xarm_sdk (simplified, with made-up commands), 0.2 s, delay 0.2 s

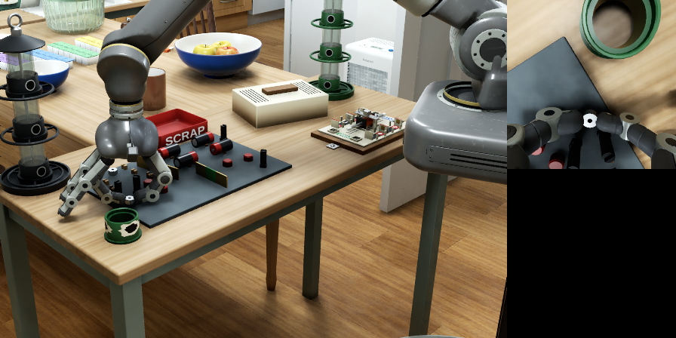R 650 241 773, 4 2 -100, 83 56 4, 13, tips 0 -21 157, 30 117 163, 0 15 159, -30 116 164. Base. Camera -20 1280 1403, 34 -84 -42, -93 -37 1
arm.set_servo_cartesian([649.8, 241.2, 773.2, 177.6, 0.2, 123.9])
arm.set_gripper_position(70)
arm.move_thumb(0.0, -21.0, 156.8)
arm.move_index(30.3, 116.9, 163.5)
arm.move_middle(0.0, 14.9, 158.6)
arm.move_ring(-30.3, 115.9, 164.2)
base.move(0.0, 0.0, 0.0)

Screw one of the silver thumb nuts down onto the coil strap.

arm.set_servo_cartesian([633.0, 211.2, 829.4, 177.5, 0.2, 125.4])
arm.set_gripper_position(3)
arm.move_thumb(0.0, -13.1, 153.7)
arm.move_index(30.3, 103.8, 172.3)
arm.move_middle(0.0, 5.1, 153.9)
arm.move_ring(-30.3, 103.4, 172.4)
